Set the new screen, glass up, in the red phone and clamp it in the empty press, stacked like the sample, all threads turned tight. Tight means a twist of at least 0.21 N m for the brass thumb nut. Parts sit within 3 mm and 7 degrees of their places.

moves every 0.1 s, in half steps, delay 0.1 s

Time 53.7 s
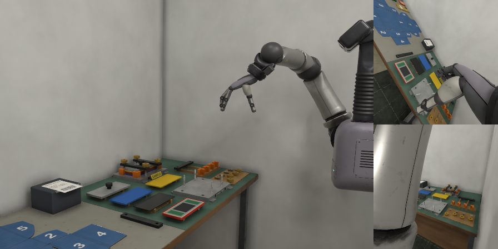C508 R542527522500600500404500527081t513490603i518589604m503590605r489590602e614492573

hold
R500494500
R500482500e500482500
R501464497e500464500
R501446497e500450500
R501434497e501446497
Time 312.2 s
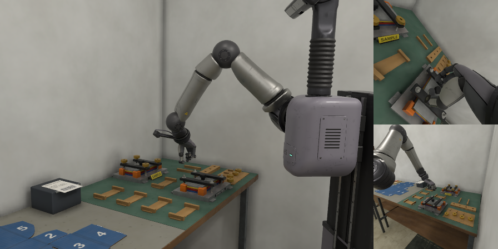C508 R500586570500600500549500587012t514522591i514556592m506537562r492533555e532483529

B499522492
B499533488
B499544484
B499552481
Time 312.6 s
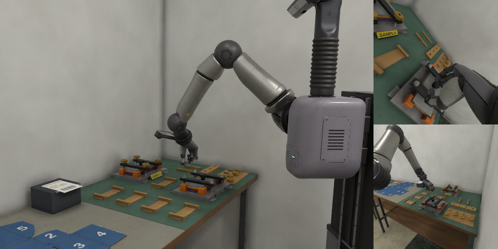C508 R503586564500600500551500586012t514522591i514556592m506537562r492533555e534483522

B499559479
B500563477
B500566476
B500567476
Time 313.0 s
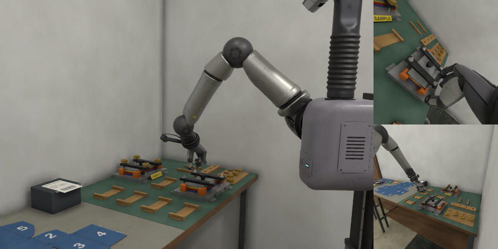C508 R510586546500600500556500583012t514522591i514556592m506537562r492533555e538483502

B499565476
B499561477
B499556479
B500549482
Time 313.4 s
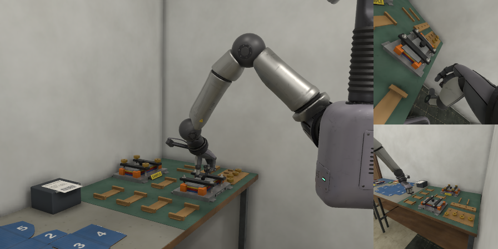C508 R517586522500600500563500578012t514522591i514556592m506537562r492533555e542483474

B500539486
B500529490
B499518494
hold
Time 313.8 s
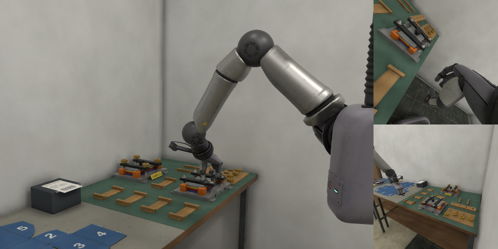C508 R520586510500600501566499575012t514522591i514556592m506537562r492533555e543483464

hold
hold
hold
hold
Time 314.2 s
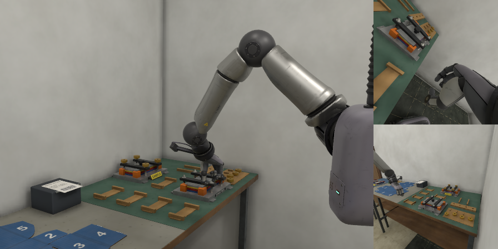C508 R520586510500600500566500575012t514522591i514556592m506537562r492533555e543483463

hold
Rt500499501i500502502m500500502
Rt501494508i500509509m499501512
Rt501482513i502521513m498514531
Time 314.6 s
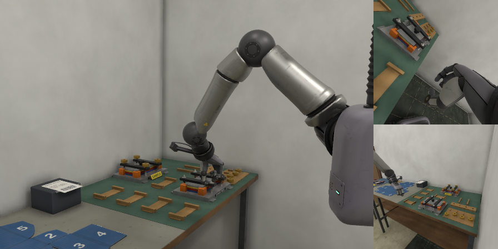C508 R520586509500600500566500575013t514522591i514558593m506537563r492533555e543483463

Rt501473511i503527509m499534539
Rt500474505i504520503m500546529
Rt498484500i504509500m501540513
Ri503504500m501523502
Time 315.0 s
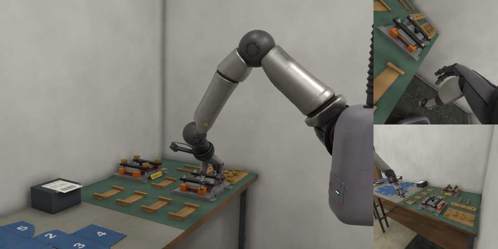C508 R520586509500600500566500575066t515497604i517584605m504566603r492533555e543483463

Ri502503500m501510500
Rt499499500
hold
R502498499t500509502i500496501m500496500
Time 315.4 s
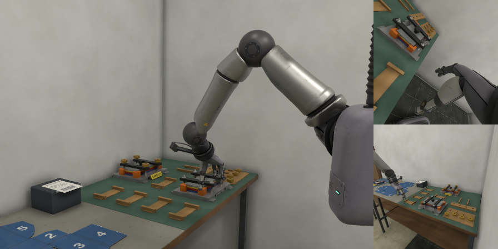C508 R520586509500600500566500575081t513490603i520588605m505589606r492533555e543483463

R506496513500496500500t500516502i500489501m500489500
R512496532500492500500t500512501i500489500m500489500
R523494566500484500500t500510500m500489500
R532492597500476500500t500508499i500493499m500488500
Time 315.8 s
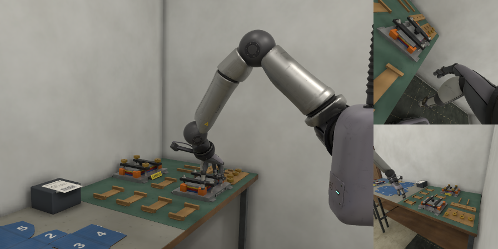C508 R521586512500600500564500577062t513503605i520576606m505579606r492533555e545483466

R539494623500470500500t500502500i501500500m500495500e526504559
R543498636501468502500t500504500i500496500m500497500r500500499e527510567
R545504642501466502500i500497500m500497500r500501500e528518573
R546508644503466501500i500496500m500495500
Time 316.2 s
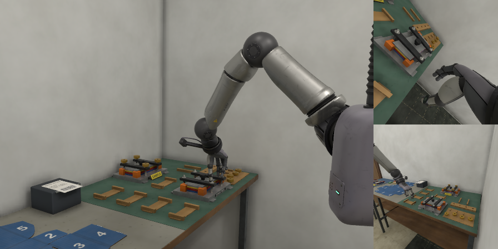C508 R528585533500600499550500587051t513508605i520572605m505571606r492534555e550484477

R546512644502464499500t500503500i500495500r500500501
R546516644502464499500i500498500m500498500r500499500
R546518644500464500500i500498500e560550596
R546520644501466502500t500502500i500499500m500498500
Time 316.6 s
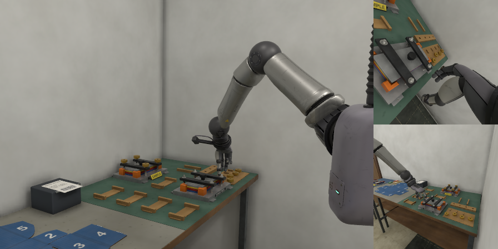C508 R534587555500600500533500594044t513511605i520568605m505567606r492534556e555489489

R546524644503466501500t500507499i500496500m500496499r500500498
R542530639503468501500t500500499i500499500m500500499r500501500
R539544627503470501500t500498500m500502500
R534554612503472501500r500500501
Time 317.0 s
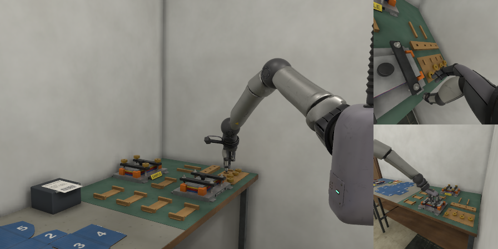C508 R542591579500600499514501599037t513516604i520565606m505564605r492534554e569500505

R530554583503480501500
R523542557503488501500
R516522530
R508508512
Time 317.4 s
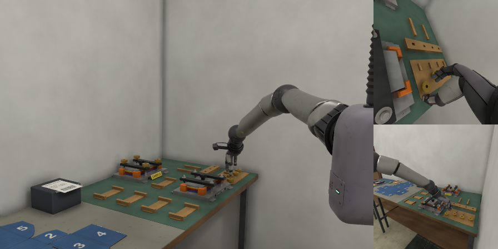C508 R547601596500600500500500600042t513512605i520566605m505567605r492534555e580521515

hold
R501498497500500500500
hold
hold
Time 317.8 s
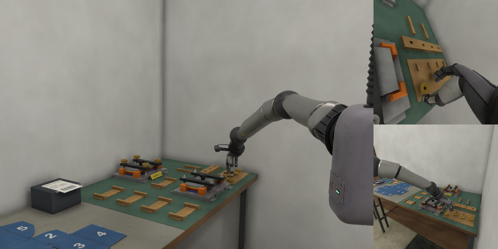C508 R548602597500600500500500600042t513512605i520566606m505567605r492534555e580522515

hold
R498506496
R498516496
R499530498
R499536498
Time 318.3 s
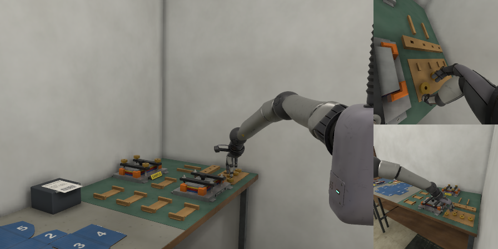C508 R548604597500600500500500600042t513512605i520566606m505567605r492534555e579524515

R501532497
R500522496
R500510496
hold
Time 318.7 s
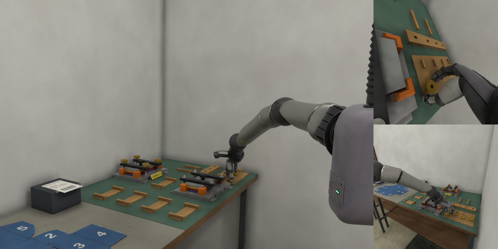C508 R548609597500600500500500600042t513512605i520566606m505566605r492534555e578528515

hold
hold
hold
hold
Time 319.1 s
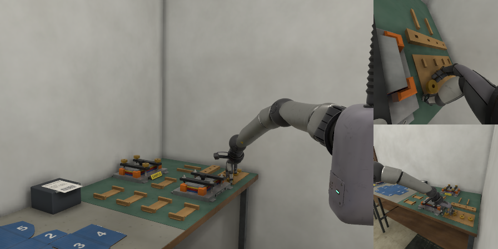C508 R547610597500600500500500600042t513512605i520566605m505566605r492534555e578528515

hold
hold
Rt500502500i500499500m500499500
Rt500506500i500495500m500495500
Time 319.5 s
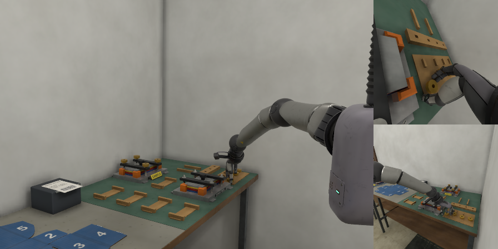C508 R547610597500600500500500600042t513512605i520566605m505567605r492534555e578528515

hold
Rt500505500i500495500m500495500
Rt500505500i500494500m500495500
Rt500505500i500494500m500495500
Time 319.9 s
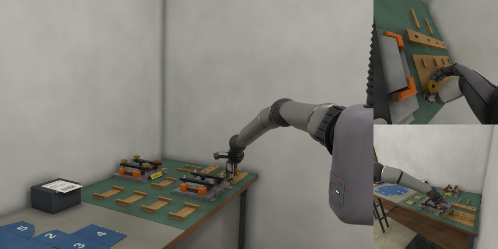C508 R547609597500600500500500600032t513517605i520561606m505562605r492534555e578528515

Rt500505500i500494500m500495500
Rt500505500i500494500m500495500
Rt500503499i500498499m500499499
Rt501508498i499497499m500497499r500500499
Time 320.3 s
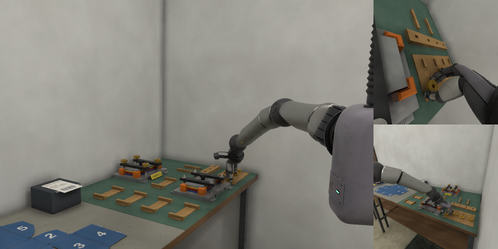C508 R547609597500600500500500600024t513520605i520555606m505557606r492534555e578528515

Rt501514496i499495498m500495498r500500497
Rt501516496i499493498m500493498
Ri499492498
Ri499492498m500492497r500500498
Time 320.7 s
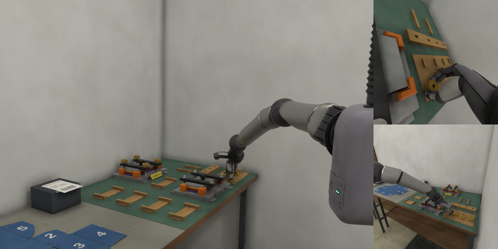C508 R547610597500600500500500600022t513522604i520556605m505557605r492534553e578528515

Rr500500498
Rr500500498
hold
Rt502515496r500500498
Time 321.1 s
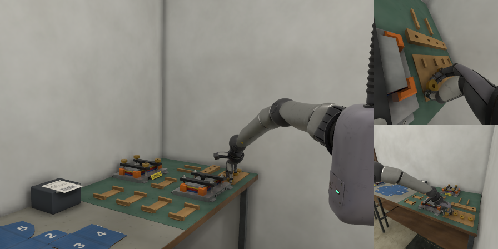C508 R547610597500600500500500600022t513522605i520555605m505557605r492534550e578528515

hold
hold
Rr500501498
R501496497
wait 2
R500494496r500501500
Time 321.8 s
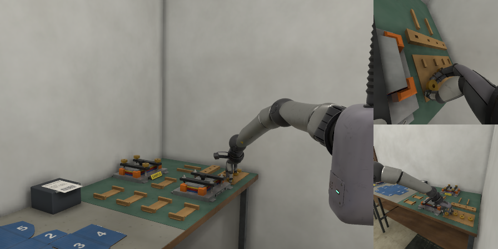C508 R547609597500600500500500600022t513522605i520555605m505557605r492535547e578528515

R499484494500498500500
R496472491e505474498
R487454475500492500500e503442492
R479436457502486499500e497414488
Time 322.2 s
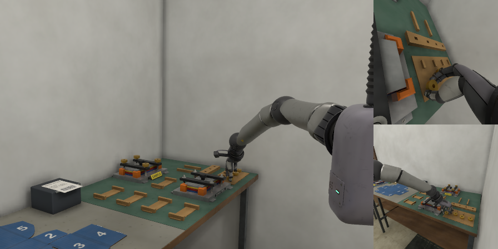C508 R546606596500600500498500600022t513522605i520555605m505557605r492536547e578524515

R467426430502476499500e494388476
R455422404500468500500e487376462
R445434382500460500500
R437452368500456500500
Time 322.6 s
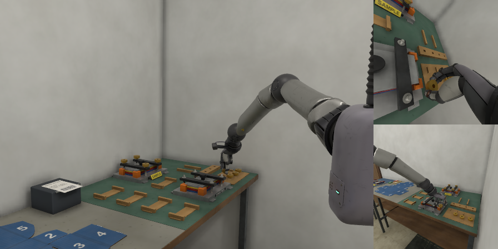C508 R539594582499600501481499598022t513522605i520555605m505557605r492536547e575504509

R435474363499454498500
R436492364499454498500e371448397
R445504386497462499500e378476403
R460508415497472499500e411496428
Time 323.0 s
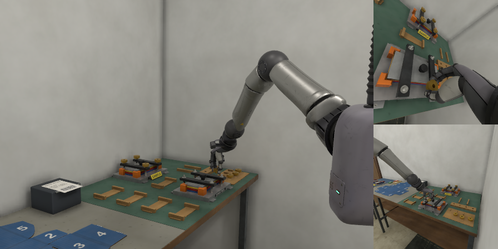C508 R528591561500600501456499590022t513522605i520555605m505557605r492536547e556492493

R475506450498484501500e457502462
R491504475e485500485
R498502490500496500500
R500498496
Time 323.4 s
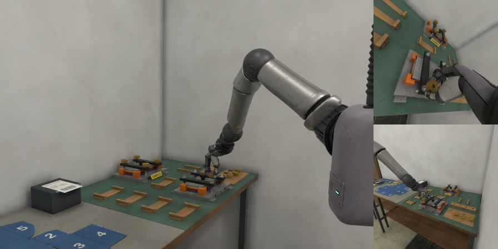C508 R525592555500600500450500586022t513522605i520555605m505557605r492536547e550493487

hold
hold
hold
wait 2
R500498500
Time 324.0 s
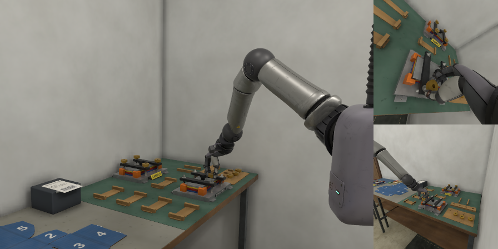C508 R525592554500600500449500586022t513522605i520555605m505557605r492536547e551492488

hold
hold
hold
R501504497
R501508497
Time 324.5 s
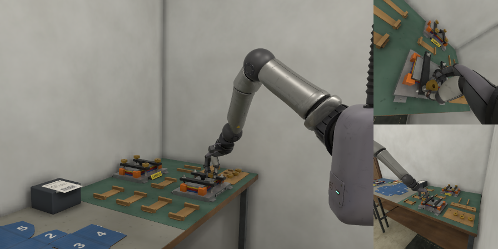C508 R525592555500600500449500586022t513522605i520555605m505557605r492536547e551493488

R501514497
R501516497
R501516497
R501512497500502500500
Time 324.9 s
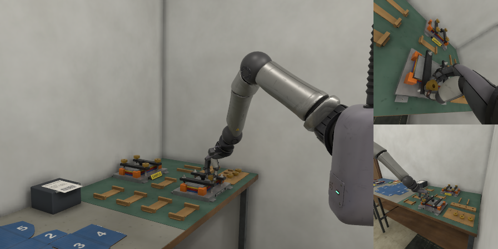C508 R525595555500600500449500586022t513522605i520555605m505557605r492536547e548495487

hold
R501502497
hold
hold
R501498497500520500500
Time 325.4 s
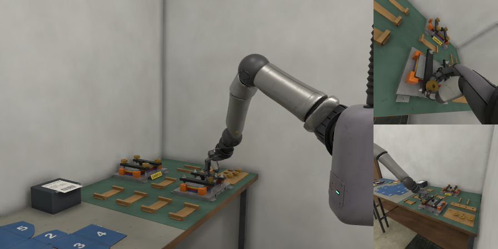C508 R525596555500600500450500587022t513522605i520555605m505557605r492536547e547496487

R501498497500544500500
R499498498500574500500
R499498498500596500500t503515496r500501499
R499500498500608500500
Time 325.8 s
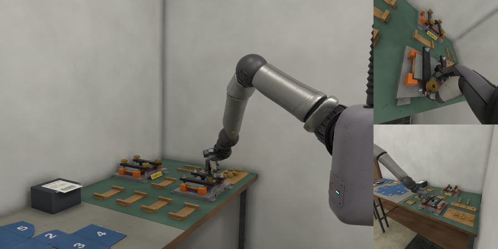C508 R525596555500600500469500595022t513522605i520555605m505557605r492536547e545497485

R499500498500614500500
R499500498500616500500e499530522
R499500498500614500500e510538542
R499498498500598500500e515542548
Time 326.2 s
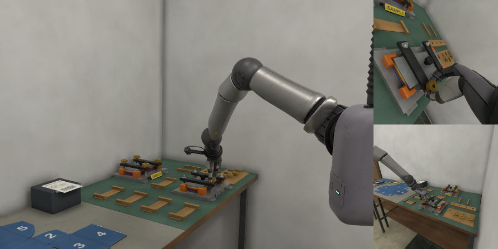C508 R525596555500600500533500594021t513522605i520555605m505557605r492537546e542500485

R499498498500578500500
R499498498500550500500e510530528
hold
hold
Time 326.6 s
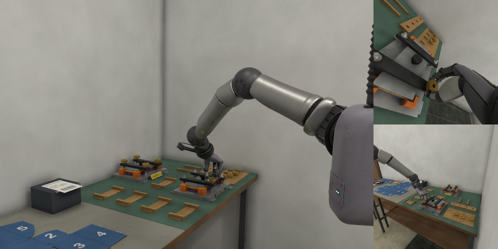C508 R525596555500600500575500566021t513522604i520555605m505557605r492537546e545506492

hold
hold
R509496505t503511497i499494498m499494498
R516494511t501504499i500498499m500498499
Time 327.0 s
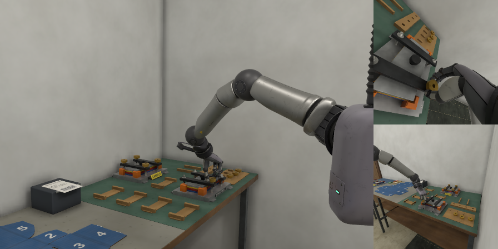C508 R525596555500600500577500564022t513522604i520555605m505557605r492537546e545507492

R513494520t500499500i500501500m500501500
R508494527t500499500i500503501m501503501
R505496531t501500500i500505501m500505501
R509498529t501502499i500505500
